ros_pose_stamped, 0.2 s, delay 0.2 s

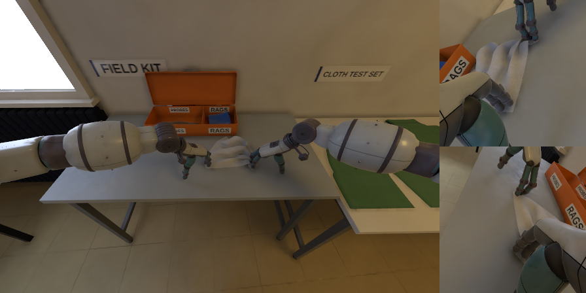R 653 -225 848, -4 -11 -99, 36 92 -11, 110, tips 21 -8 153, 30 123 154, 6 123 154. L 644 107 849, -9 9 -99, -67 73 13, 109, tips 22 7 153, 30 -123 155, 6 -123 154. Base. Head 0 45. Camera 195 0 1448, 71 0 -71, 0 -100 0
right_pose: {position: {x: 0.6526, y: -0.2247, z: 0.8484}, orientation: {x: -0.186, y: -0.981, z: 0.056, w: 0.012}}
right_gripper: {position: 0.1103}
right_thumb: {thumb_x: 0.0213, thumb_y: -0.0075, thumb_z: 0.1532}
right_index: {index_x: 0.0296, index_y: 0.1233, index_z: 0.1545}
right_middle: {middle_x: 0.0056, middle_y: 0.1230, middle_z: 0.1545}
left_pose: {position: {x: 0.6441, y: 0.1070, z: 0.8487}, orientation: {x: 0.361, y: -0.930, z: -0.059, w: 0.027}}
left_gripper: {position: 0.1091}
left_thumb: {thumb_x: 0.0217, thumb_y: 0.0066, thumb_z: 0.1531}
left_index: {index_x: 0.0297, index_y: -0.1226, index_z: 0.1548}
left_middle: {middle_x: 0.0060, middle_y: -0.1232, middle_z: 0.1544}
base: {forward: 0.0000, left: 0.0000, turn_left: 0.000}
head: {pan: 0.001, tilt: 0.786}

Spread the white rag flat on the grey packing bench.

right_pose: {position: {x: 0.6353, y: -0.2160, z: 0.8456}, orientation: {x: -0.169, y: -0.984, z: 0.062, w: 0.015}}
right_gripper: {position: 0.1107}
right_thumb: {thumb_x: 0.0215, thumb_y: -0.0065, thumb_z: 0.1532}
right_middle: {middle_x: 0.0058, middle_y: 0.1230, middle_z: 0.1543}
left_pose: {position: {x: 0.6193, y: 0.1236, z: 0.8457}, orientation: {x: 0.374, y: -0.925, z: -0.066, w: 0.033}}
left_gripper: {position: 0.1083}
left_thumb: {thumb_x: 0.0218, thumb_y: 0.0066, thumb_z: 0.1531}
left_middle: {middle_x: 0.0054, middle_y: -0.1214, middle_z: 0.1553}
base: {forward: 0.0000, left: 0.0002, turn_left: 0.000}
